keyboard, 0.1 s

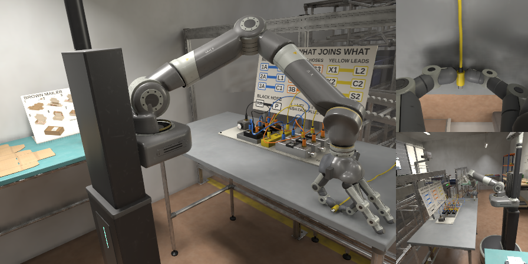R 368 518 718, 1 100 -1, 59 -2 -81, 11, tips 0 -20 158, 30 125 157, 0 14 160, -30 125 157. Base. Camera 521, -3 32 95, 100 8 0

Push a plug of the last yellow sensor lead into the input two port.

> x11 middle 0 -2 -1
